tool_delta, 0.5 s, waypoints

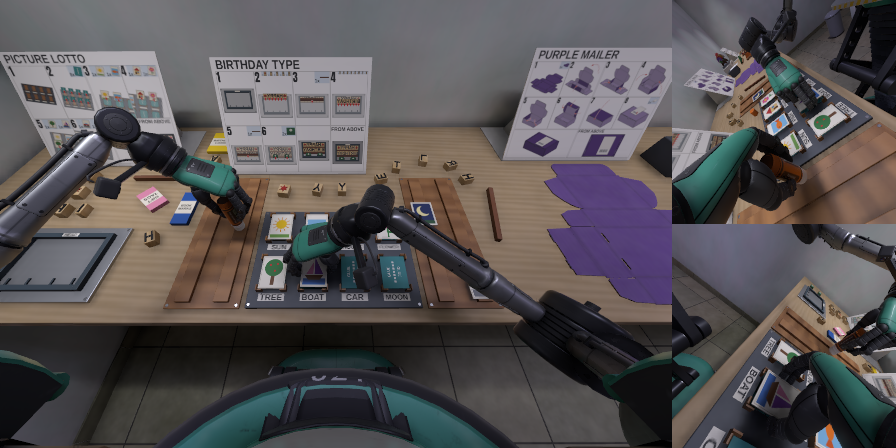R -48 457 198, -1 100 0, -100 -1 1, 52, tips 15 13 125, 24 80 125, 6 80 125, -10 41 58, -22 41 53. L -231 395 303, 0 100 0, -100 0 0, 18, tips 15 -31 124, 25 -65 125, 6 -63 125, -10 -43 55, -22 -42 50. Base. Head 0 48. Camera 493, 0 82 57, 100 0 0

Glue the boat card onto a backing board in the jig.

R500500506500500500485t501507499i499497499m500497499r500500500l501499500 L500500500500500500485t504474490i497515494m500512494r500500500l500500501 B500500500 E500500
